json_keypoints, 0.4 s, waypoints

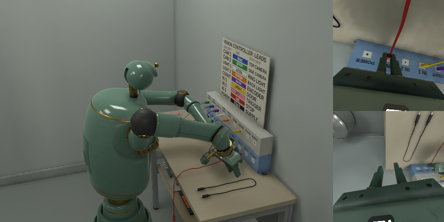R 409 -429 1017, 41 10 -91, -24 97 0, 31. L 609 -85 864, 71 0 -71, -1 100 -1, 11. Base. Camera -135 -1414 1766, 25 88 -40, 96 -28 -3
{"right": {"points": [359.7, -441.2, 1125.5, 415.4, -453.3, 1016.9, 403.1, -404.2, 1016.9]}, "left": {"points": [524.4, -86.0, 948.9, 608.9, -69.8, 863.8, 609.3, -101.1, 864.0]}, "base": [0.0, 0.0, 0.000]}

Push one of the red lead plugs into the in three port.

{"right": {"points": [359.3, -441.4, 1125.4, 415.0, -453.6, 1016.8, 402.7, -404.5, 1016.8]}, "left": {"points": [531.3, -83.3, 941.2, 616.0, -72.4, 856.3, 616.2, -92.8, 856.3]}, "base": [0.2, 0.0, 0.000]}
